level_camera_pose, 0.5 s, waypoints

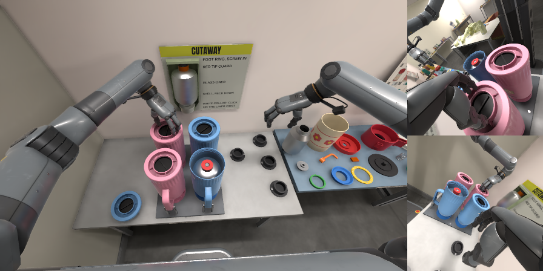R 287 491 433, 0 100 0, -99 0 15, 60, tips 17 8 124, 27 85 125, 6 85 125, -13 40 67. L -157 546 468, -1 100 1, -87 -1 49, 64, tips 18 -11 124, 28 -91 125, 6 -91 125, -13 -40 66. Base. Camera 868, 0 79 61, 100 0 0
R572623358500600500401500515060t500500500i500500500m500500500r500500500 L461636367499600501413499549064t500500500i500500500m500500500r500500500 B500500500

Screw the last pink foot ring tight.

R571623358500600500401500515060 L461636367499600500413499452072t499508499m500499500
